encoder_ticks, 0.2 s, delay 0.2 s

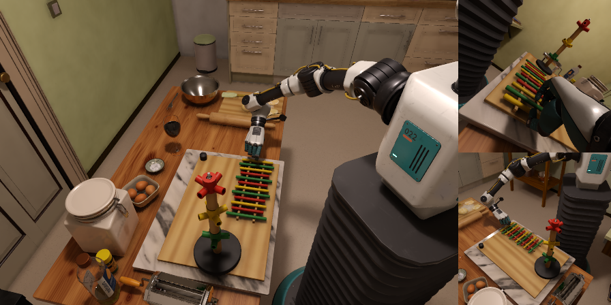R joints -25 64 49 144 -80 -127, 156 -537 809, 19 29 -94, 51 79 34, 9, tips 17 30 106, 18 65 108, 6 43 74, -10 40 66, -22 39 60. Torso joints 432. Base. Camera 573 282 1712, -24 -69 -69, -93 36 -3
1767,2772,2607,3684,1134,606,9,17,30,106,18,65,108,6,43,74,-10,40,66,-22,39,60,432,0,0,2048

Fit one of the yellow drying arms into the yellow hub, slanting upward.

1803,2753,2578,3648,1117,608,7,17,32,106,18,62,107,6,43,73,-10,40,65,-21,39,58,432,0,0,2048
